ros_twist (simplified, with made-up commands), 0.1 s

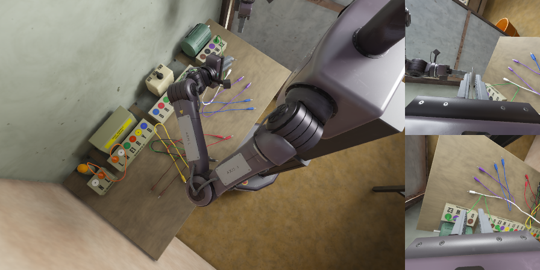R 425 -203 1091, -14 21 -97, -43 87 25, 24. L 353 18 1175, -11 -91 -41, -26 42 -87, 12. Base. Camera 172 487 1939, 11 -23 -97, -80 -59 5

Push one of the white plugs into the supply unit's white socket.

right_twist: {linear: {x: 0.000, y: 0.000, z: 0.000}, angular: {x: 0.00, y: 0.00, z: 0.00}}
right_gripper: {position: 0.024}
left_twist: {linear: {x: 0.000, y: 0.107, z: 0.235}, angular: {x: -0.55, y: -0.66, z: -0.15}}
left_gripper: {position: 0.000}
cmd_vel: {linear: {x: 0.000, y: 0.000}, angular: {z: 0.00}}
